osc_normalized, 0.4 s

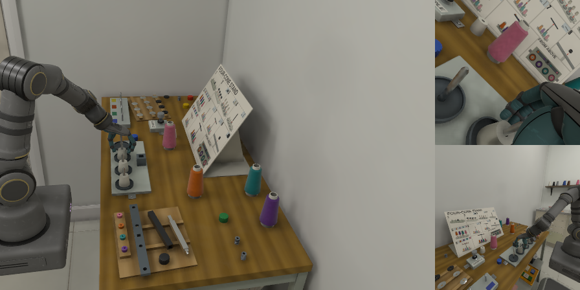R 341 290 49, 1 1 -100, 100 -5 1, 37, tips 13 15 104, 18 64 105, 3 64 105. Base. Camera 314 -892 780, 26 82 -51, 97 -24 10

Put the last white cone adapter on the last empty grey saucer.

[0.121, 0.094, 0.378, -0.001, -0.003, 0.162, -0.12, 0.000, -0.015, 0.000, 0.000, 0.012, 0.000, 0.000, 0.012, 0.000, 0.000, 0.000, 0.000]
